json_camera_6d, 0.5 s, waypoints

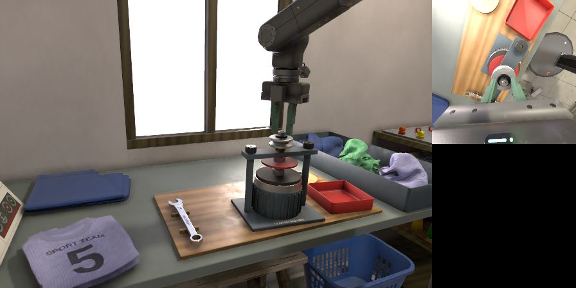R 173 -39 773, -1 96 27, 76 19 -62, 31. Base. Camera 423, 2 -96 -28
{"arm": {"position": [0.173, -0.039, 0.773], "rotation": [0.646, -0.199, 0.737, 0.763, 0.188, -0.619], "gripper": 0.031}, "base": [0.000, 0.000, 0.000]}

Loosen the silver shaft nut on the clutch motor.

{"arm": {"position": [0.173, -0.038, 0.773], "rotation": [0.986, 0.059, -0.153, -0.164, 0.266, -0.950], "gripper": 0.031}, "base": [0.000, 0.000, 0.000]}
